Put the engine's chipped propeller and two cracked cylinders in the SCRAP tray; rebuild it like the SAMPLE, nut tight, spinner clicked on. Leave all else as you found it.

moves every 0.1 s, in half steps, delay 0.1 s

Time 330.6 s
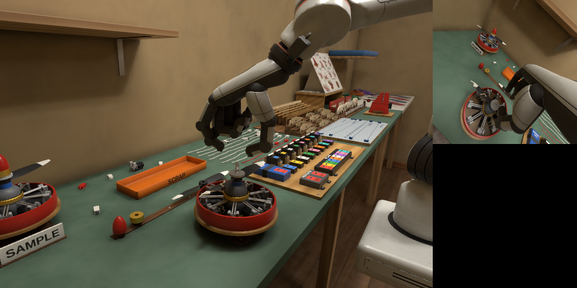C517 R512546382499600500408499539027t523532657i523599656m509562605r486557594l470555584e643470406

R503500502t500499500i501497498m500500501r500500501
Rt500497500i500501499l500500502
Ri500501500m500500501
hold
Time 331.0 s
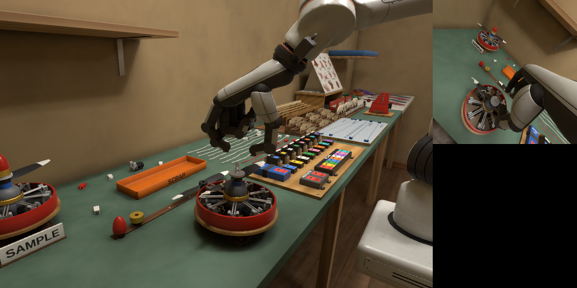C517 R515547382500600500408500539024t524535654i524598656m509562605r486557594l469556585e644470407

hold
R502500501
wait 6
R498524496
R495546490
R496552491
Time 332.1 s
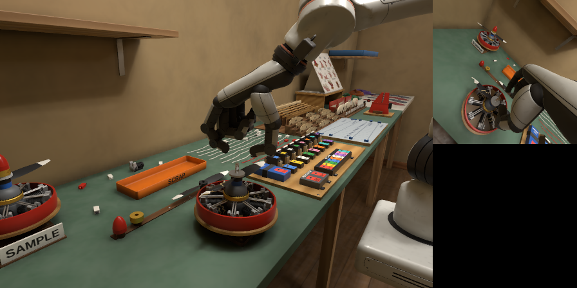C517 R514549382500600500408500539025t524534654i524599656m509562605r486557594l469556585e643470407

R499536497
R502518501
hold
hold
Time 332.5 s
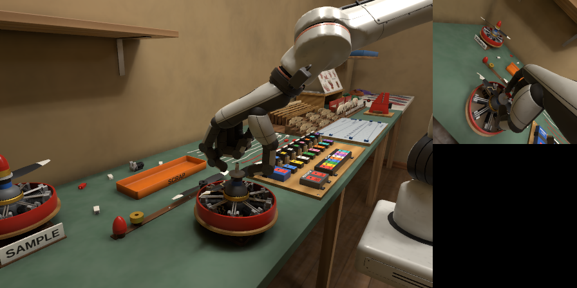C517 R514557380500600500408500539025t524534654i524599656m509562605r486557594l469556585e641470406

Rt500504500i500497500
Rt501510500i501492500
Rt500505500i500496500
Ri500499499m500500499r500500499l501500499
Rt499497500i500498500m500501500r500499500l501500500
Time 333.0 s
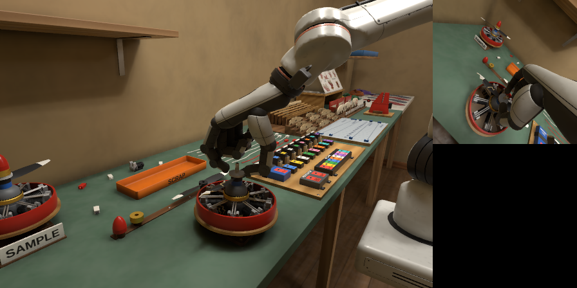C517 R514557380500600500408500539015t524542654i524593656m509562605r486557594l469556585e641470406

Rt500501500i500496500r500500501
Rt500503500m500500501r500500501
Rt501505500i501495500
hold
